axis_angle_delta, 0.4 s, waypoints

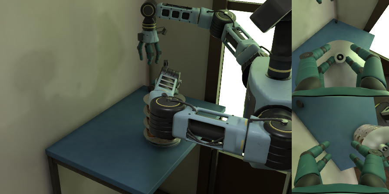R 506 -474 302, 0 0 -100, -66 75 0, 50, tips 19 -33 131, 19 33 131, -19 32 131, -19 -32 131. L 412 -313 237, 16 -80 -57, -98 -20 0, 46, tips 19 31 131, 19 -31 131, -19 -21 132, -19 20 132. Base. Camera 247 927 825, 17 -88 -45, -98 -19 0

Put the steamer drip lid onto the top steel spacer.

right position: 0.0 0.0 0.0; gripper: 5.0; thumb: 0.0 0.0 0.0; index: 0.0 0.0 0.0; middle: 0.0 0.0 0.0; ring: 0.0 0.0 0.0
left position: -0.1 0.0 -0.7; rotation: 0.98 0.08 0.19 0.1; gripper: 4.7; thumb: 0.0 0.0 0.0; index: 0.0 0.0 0.0; middle: 0.0 0.1 0.0; ring: 0.0 -0.1 -0.1
base: 0.0 0.0 0.0
